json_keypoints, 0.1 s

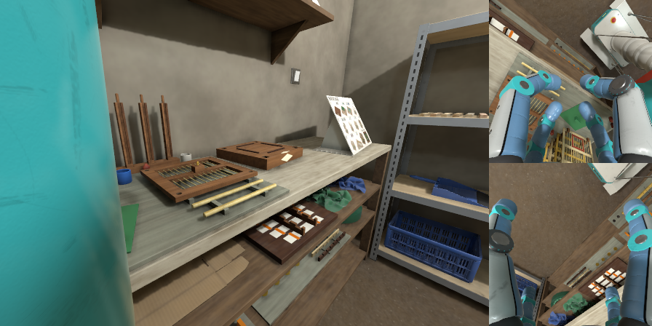R 445 -67 269, 0 0 -100, 0 100 0, 126, tips 0 -73 123, 72 0 123, 0 72 123, -72 0 123. L 394 205 369, 0 0 -100, 0 -100 0, 31, tips 0 22 123, 22 0 123, 0 -22 123, -22 0 123. Base. Head 55 16. Camera 134 76 215, 55 79 -28, 82 -57 0
{"right": {"points": [445.4, -66.9, 388.7, 444.9, -139.9, 268.7, 444.8, 6.2, 268.8], "thumb": [0.0, -72.6, 123.2], "index": [72.4, 0.0, 123.3], "middle": [0.0, 72.4, 123.3], "ring": [-72.4, 0.0, 123.3]}, "left": {"points": [394.7, 204.9, 488.6, 394.2, 179.2, 368.7, 394.2, 230.5, 368.6], "thumb": [0.0, 22.4, 123.3], "index": [22.1, 0.0, 123.1], "middle": [0.0, -22.3, 123.1], "ring": [-22.2, 0.0, 123.1]}, "base": [0.0, 0.0, 0.000], "head": [0.960, 0.281]}

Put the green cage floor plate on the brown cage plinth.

{"right": {"points": [442.9, -65.9, 389.4, 442.8, -139.0, 269.4, 442.8, 7.1, 269.4], "thumb": [0.0, -72.5, 123.2], "middle": [0.0, 72.3, 123.3]}, "left": {"points": [392.3, 205.9, 489.3, 392.2, 180.1, 369.4, 392.2, 231.4, 369.3], "thumb": [0.0, 22.1, 123.6], "index": [22.1, 0.0, 123.5], "middle": [0.0, -22.3, 123.6], "ring": [-22.1, 0.0, 123.5]}, "base": [-53.6, -2.1, 0.025]}
